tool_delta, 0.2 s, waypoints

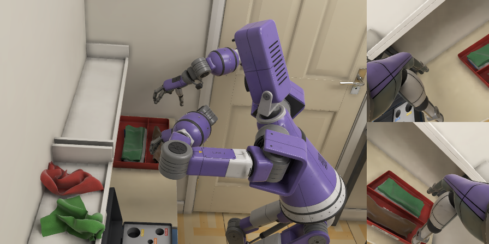R 35 1063 1587, -9 99 9, -100 -9 -2, 96, tips 15 -12 123, 24 102 125, 7 106 126, -10 40 66. L 41 1072 1258, -9 100 0, 100 9 2, 96, tips 15 12 123, 24 -101 126, 7 -106 126, -10 -40 66. Base. Camera 1305, 6 59 80, 100 -9 0

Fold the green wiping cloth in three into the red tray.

done
